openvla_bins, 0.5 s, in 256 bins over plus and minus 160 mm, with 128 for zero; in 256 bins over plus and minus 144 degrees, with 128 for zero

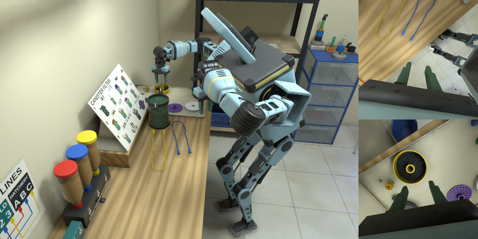R -124 -256 1889, 0 82 57, 93 21 -31, 54. L 122 -43 1279, 0 82 58, 88 -27 38, 36. Base. Camera 977, 0 -82 -57

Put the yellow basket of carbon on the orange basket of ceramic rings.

128 130 165 128 128 128 124 128 128 128 128 128 128 83 128 128 128
